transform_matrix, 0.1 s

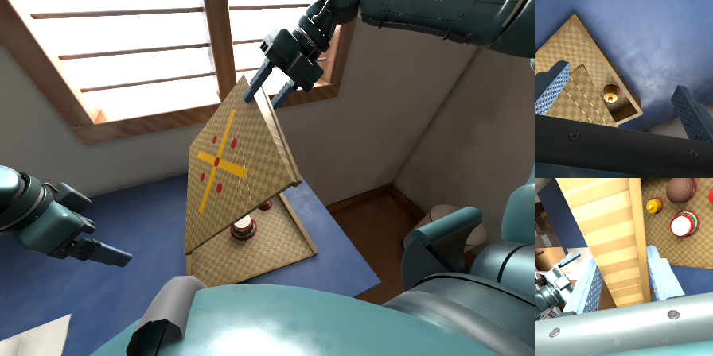R 472 -157 362, 14 63 -77, -4 -77 -64, 45. L 360 177 221, 12 -14 -98, 80 60 1, 110. Base. Camera 105 -30 538, 65 -26 -71, -37 -93 0
right matrix: 0.989 -0.043 0.140 0.472 -0.122 -0.771 0.625 -0.157 0.081 -0.636 -0.768 0.362; gripper: 0.045
left matrix: -0.586 0.800 0.125 0.360 0.787 0.599 -0.144 0.177 -0.190 0.014 -0.982 0.221; gripper: 0.110
base: 0.000 0.000 0.000

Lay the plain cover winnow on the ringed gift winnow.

right matrix: 0.998 0.032 0.062 0.470 -0.023 -0.683 0.730 -0.162 0.065 -0.730 -0.680 0.330; gripper: 0.035
left matrix: -0.601 0.793 0.102 0.359 0.778 0.610 -0.150 0.178 -0.181 -0.011 -0.983 0.202
